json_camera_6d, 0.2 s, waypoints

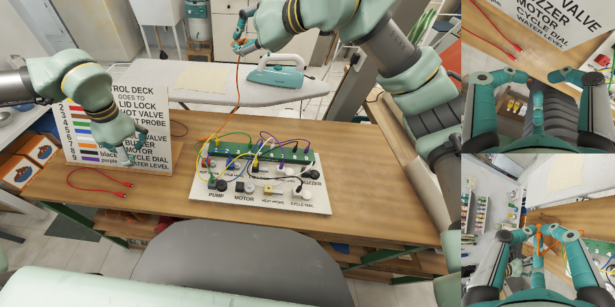R 22 -277 459, -61 -18 78, 35 82 46, 7, tips 0 -10 146, 11 6 146, -10 6 147. L -284 1 532, -5 59 81, 60 -63 50, 35, tips 0 25 132, 22 -13 132, -22 -13 133. Base. Camera 1406, 0 -63 -78
{"right": {"position": [0.022, -0.277, 0.459], "rotation": [0.713, -0.552, 0.432, 0.352, 0.815, 0.461], "gripper": 0.007, "thumb": [0.000, -0.010, 0.146], "index": [0.011, 0.006, 0.146], "middle": [-0.010, 0.006, 0.147]}, "left": {"position": [-0.284, 0.001, 0.532], "rotation": [-0.799, -0.506, 0.325, 0.599, -0.628, 0.496], "gripper": 0.035, "thumb": [0.000, 0.025, 0.132], "index": [0.022, -0.013, 0.132], "middle": [-0.022, -0.013, 0.133]}, "base": [0.000, 0.000, 0.000]}

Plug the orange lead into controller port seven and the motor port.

{"right": {"position": [-0.008, -0.332, 0.448], "rotation": [0.732, -0.531, 0.427, 0.266, 0.799, 0.539], "gripper": 0.028, "thumb": [0.000, 0.016, 0.129], "index": [-0.022, -0.012, 0.120], "middle": [0.022, -0.012, 0.119]}, "left": {"position": [-0.284, 0.002, 0.532], "rotation": [-0.800, -0.506, 0.324, 0.599, -0.629, 0.497], "gripper": 0.034, "thumb": [0.000, 0.025, 0.133], "index": [0.022, -0.013, 0.132], "middle": [-0.022, -0.013, 0.133]}, "base": [0.000, 0.000, 0.000]}
